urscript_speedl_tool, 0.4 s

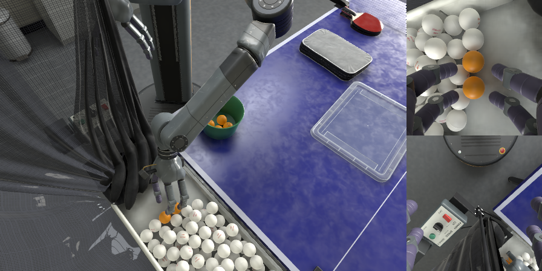R -247 545 680, 0 100 0, 100 0 -6, 151, tips 22 -87 176, 22 87 176, -22 87 176, -22 -87 176. L -91 820 263, -1 84 -54, -56 44 70, 45, tips 22 32 176, 22 -32 176, -22 -32 176, -22 32 176. Camera 823, 2 84 54, 100 -3 0

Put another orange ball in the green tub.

speedl(in_tool([0.000, 0.000, 0.000, 0.00, 0.00, 0.00]), a=5) # right
rq_move(0) # right
set_thumb([0.000, 0.000, 0.000]) # right
set_index([0.000, 0.000, 0.000]) # right
set_middle([0.000, 0.000, 0.000]) # right
set_ring([0.000, 0.000, 0.000]) # right
speedl(in_tool([-0.001, 0.000, 0.049, 0.00, 0.00, 0.00]), a=5) # left
rq_move(179) # left
set_thumb([0.000, 0.000, 0.000]) # left
set_index([0.000, 0.000, 0.000]) # left
set_middle([0.000, 0.000, 0.000]) # left
set_ring([0.000, 0.000, 0.000]) # left
